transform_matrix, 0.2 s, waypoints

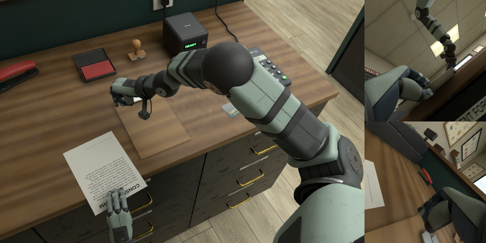R 618 -347 931, 33 2 -94, 94 -13 32, 0, tips 18 37 68, 15 37 104, 5 37 62, -8 34 55. L 504 -107 883, 51 -85 -13, -10 10 -99, 4, tips 13 -31 105, 18 -46 106, 3 -49 105, -10 -48 102. Camera 296 184 1641, 13 -60 -79, -95 -30 6
right matrix: 0.114 0.938 0.327 0.618 0.991 -0.128 0.024 -0.347 0.065 0.322 -0.945 0.931; gripper: 0.000; thumb: 0.018 0.037 0.068; index: 0.015 0.037 0.104; middle: 0.005 0.037 0.062; ring: -0.008 0.034 0.055
left matrix: -0.855 -0.099 0.509 0.504 -0.517 0.096 -0.850 -0.107 0.035 -0.990 -0.134 0.883; gripper: 0.004; thumb: 0.013 -0.031 0.105; index: 0.018 -0.046 0.106; middle: 0.003 -0.049 0.105; ring: -0.010 -0.048 0.102

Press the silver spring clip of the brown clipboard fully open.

right matrix: 0.185 0.921 0.344 0.604 0.981 -0.196 -0.005 -0.391 0.063 0.338 -0.939 0.930; index: 0.015 0.039 0.104
left matrix: -0.856 -0.099 0.508 0.504 -0.516 0.096 -0.851 -0.107 0.035 -0.990 -0.133 0.883; gripper: 0.000; thumb: 0.013 -0.036 0.105; index: 0.018 -0.042 0.106; middle: 0.004 -0.044 0.105; ring: -0.010 -0.043 0.102
